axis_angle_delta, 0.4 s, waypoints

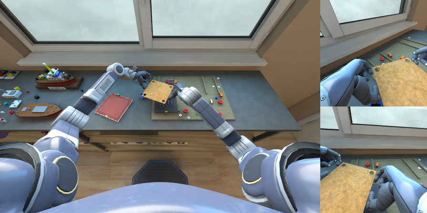R 553 -68 78, 22 48 -85, 91 -41 1, 20, tips 17 22 106, 17 71 108, 6 44 74, -10 40 66, -22 39 60. L 630 76 78, -19 -49 -85, -93 36 0, 20, tips 17 -22 106, 17 -72 108, 6 -43 74, -10 -40 66, -21 -39 60. Base. Head 0 57. Camera 104 1 630, 54 0 -84, 0 -100 0

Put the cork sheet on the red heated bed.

right position: 0.0 0.1 0.0; rotation: 0.51 -0.24 -0.82 0.2; gripper: 2.0; thumb: 0.4 0.1 0.1; index: 0.0 0.0 0.0; middle: 0.0 0.0 -0.1; little: 0.0 0.0 0.0
left position: -0.3 -0.5 0.0; rotation: 0.34 0.55 -0.77 0.2; gripper: 2.2; thumb: 0.5 0.2 0.2; index: -0.1 0.0 0.1; middle: 0.0 0.0 0.1; ring: 0.0 0.0 0.0; little: 0.0 0.1 -0.1
base: 0.0 0.6 0.0
